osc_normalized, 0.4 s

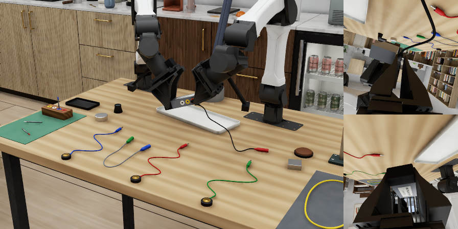R 360 88 103, -16 61 -78, -94 -33 -7, 48. L 355 198 133, 17 -80 -57, 96 27 -9, 13. Camera 1395 962 597, -71 -60 -37, -64 77 -1

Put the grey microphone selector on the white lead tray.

[0.000, 0.000, 0.000, 0.000, 0.000, 0.000, 0.00, 0.038, 0.121, 0.165, 0.011, -0.053, 0.040, 0.67]
